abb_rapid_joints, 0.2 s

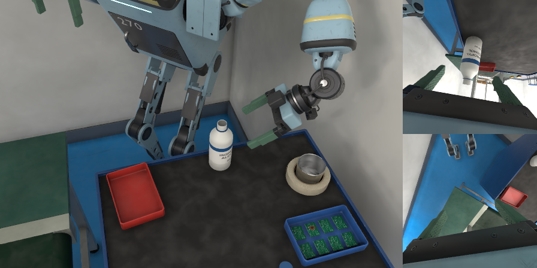R joints 158 6 -91 74 -51 103 -108, 432 14 1227, 0 0 -100, 0 100 0, 110. L joints 31 136 -54 107 21 62 51, 346 495 1014, 41 -66 -62, 85 52 1, 110. Torso joints 397. Camera 979 713 1699, -59 -33 -74, -49 87 0
T_ROB_R: MoveAbsJ [158.4,6.4,-91.2,74.2,-51.2,103.4,-107.9], vmax, fine, tool0;
T_ROB_R: g_MoveTo 110.0;
T_ROB_L: MoveAbsJ [30.9,135.5,-54.1,107.3,21.0,62.0,51.1], vmax, fine, tool0;
T_ROB_L: g_MoveTo 109.7;
Set_torso [396.8];

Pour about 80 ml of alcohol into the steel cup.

T_ROB_R: MoveAbsJ [158.3,6.4,-91.2,74.1,-51.2,103.4,-108.0], vmax, fine, tool0;
T_ROB_L: MoveAbsJ [29.9,134.2,-52.3,109.2,21.3,58.4,50.7], vmax, fine, tool0;
